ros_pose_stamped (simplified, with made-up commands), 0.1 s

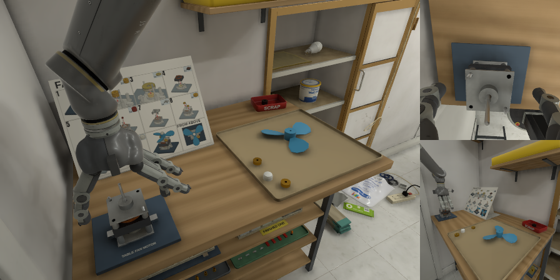R 544 489 96, 0 1 -100, 0 -100 -1, 145, tips 0 -85 176, 30 125 157, 0 83 179, -30 122 159. Base. Camera 117 463 488, 78 -32 -55, -41 -91 -5
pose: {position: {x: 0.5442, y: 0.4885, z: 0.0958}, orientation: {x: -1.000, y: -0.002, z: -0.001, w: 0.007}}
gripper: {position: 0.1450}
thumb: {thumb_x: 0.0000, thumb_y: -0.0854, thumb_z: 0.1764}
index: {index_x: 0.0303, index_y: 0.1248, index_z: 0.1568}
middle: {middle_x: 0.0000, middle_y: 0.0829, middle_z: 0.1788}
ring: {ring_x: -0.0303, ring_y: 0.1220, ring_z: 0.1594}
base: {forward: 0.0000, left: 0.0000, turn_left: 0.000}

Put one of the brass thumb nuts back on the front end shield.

pose: {position: {x: 0.5440, y: 0.4878, z: 0.1186}, orientation: {x: -1.000, y: -0.002, z: 0.000, w: 0.006}}
gripper: {position: 0.1284}
thumb: {thumb_x: 0.0000, thumb_y: -0.0754, thumb_z: 0.1754}
index: {index_x: 0.0303, index_y: 0.1249, index_z: 0.1572}
middle: {middle_x: 0.0000, middle_y: 0.0728, middle_z: 0.1778}
ring: {ring_x: -0.0303, ring_y: 0.1249, ring_z: 0.1564}
base: {forward: -0.0001, left: 0.0000, turn_left: 0.000}
